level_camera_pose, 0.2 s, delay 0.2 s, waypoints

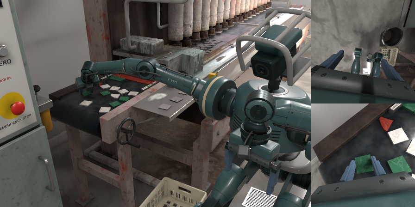R -383 605 1388, -28 79 55, 89 0 46, 47. L 230 503 574, 0 100 0, -68 0 73, 110. Base. Camera 1433, -1 44 90, 100 2 0
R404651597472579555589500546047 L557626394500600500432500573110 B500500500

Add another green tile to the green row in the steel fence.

R419648612464579550581500558042 L558626393 B500499500
